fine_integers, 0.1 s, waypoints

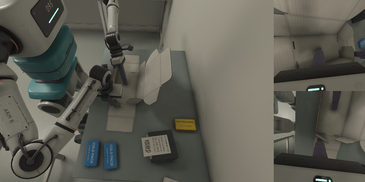R 338 -179 55, 1 9 -100, 100 -5 0, 0. L 392 -18 18, 23 -47 -85, -6 -88 47, 0. Base. Camera 474 -518 703, -1 54 -84, 100 3 0
33792,-17909,5491,-22307,-21209,-1091,0,39198,-1798,1760,26314,-88,3286,0,0,0,0

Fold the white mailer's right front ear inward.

34443,-12361,4100,-21995,-20956,-2616,49,39217,-1687,1001,26401,-44,3256,0,-19,3,1
